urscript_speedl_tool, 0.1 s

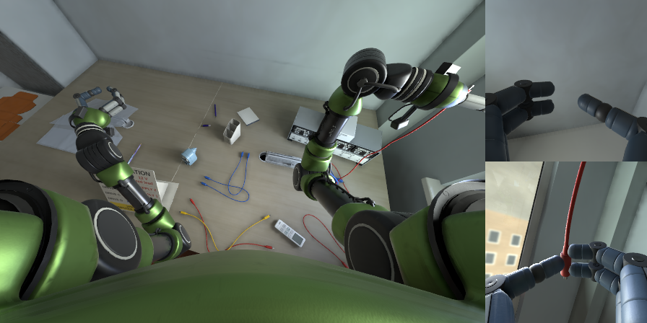R 476 249 290, 94 29 17, -27 36 89, 3, tips 0 -11 127, 12 11 130, -12 9 130. L -432 345 444, 10 -13 99, -99 -11 8, 25, tips 0 21 129, 12 -21 131, -12 -20 131. Base. Head 0 62. Camera 1626, 0 88 47, 100 0 0

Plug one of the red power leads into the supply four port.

speedl(in_tool([-0.057, -0.045, -0.056, 0.08, 0.06, 0.11]), a=5) # right
rq_move(255) # right
set_thumb([0.000, 0.000, 0.000]) # right
set_index([0.000, 0.000, 0.000]) # right
set_middle([0.000, 0.000, 0.000]) # right
speedl(in_tool([0.002, 0.003, 0.001, 0.00, 0.00, 0.00]), a=5) # left
rq_move(205) # left
set_thumb([0.000, 0.000, 0.000]) # left
set_index([0.000, 0.000, 0.000]) # left
set_middle([0.000, 0.000, 0.000]) # left
set_base([0.000, 0.000, 0.00])
set_head([0.00, 0.00])
